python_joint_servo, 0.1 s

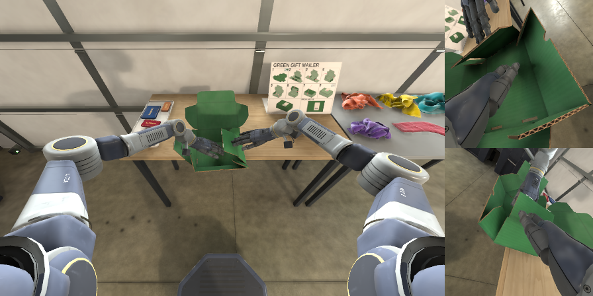R joints 36 74 -91 53 120 -62 -76, 587 -149 835, 3 12 -99, 18 98 12, 30, tips 55 104 74, 27 144 96, 4 153 102, -17 141 102, -39 123 85. L joints 26 77 -106 56 114 -48 -55, 581 95 782, -2 10 -100, -30 95 10, 29, tips 56 -104 75, 27 -143 97, 4 -152 103, -18 -144 97, -41 -124 83. Torso joints 543. Base. Head 0 49. Camera 110 -1 1401, 66 0 -75, 0 -100 0
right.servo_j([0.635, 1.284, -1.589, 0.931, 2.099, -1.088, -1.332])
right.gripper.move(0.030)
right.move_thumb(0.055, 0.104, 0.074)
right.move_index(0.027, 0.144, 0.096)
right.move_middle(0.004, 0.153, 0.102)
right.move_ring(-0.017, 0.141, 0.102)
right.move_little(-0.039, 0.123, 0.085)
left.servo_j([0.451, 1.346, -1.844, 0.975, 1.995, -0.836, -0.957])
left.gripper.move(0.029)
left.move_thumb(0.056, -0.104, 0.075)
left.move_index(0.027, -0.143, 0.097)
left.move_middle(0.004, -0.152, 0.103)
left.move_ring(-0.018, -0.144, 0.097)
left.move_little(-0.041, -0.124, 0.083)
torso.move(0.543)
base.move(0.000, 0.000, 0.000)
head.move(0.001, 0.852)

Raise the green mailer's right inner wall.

right.servo_j([0.628, 1.273, -1.567, 0.924, 2.069, -1.104, -1.327])
right.move_thumb(0.056, 0.104, 0.075)
right.move_index(0.027, 0.143, 0.096)
right.move_middle(0.008, 0.154, 0.101)
right.move_ring(-0.017, 0.145, 0.097)
left.servo_j([0.416, 1.355, -1.867, 0.947, 1.983, -0.867, -0.933])
left.gripper.move(0.014)
left.move_middle(0.006, -0.140, 0.115)
left.move_ring(-0.018, -0.145, 0.097)
left.move_little(-0.041, -0.124, 0.084)
torso.move(0.541)
head.move(0.002, 0.851)
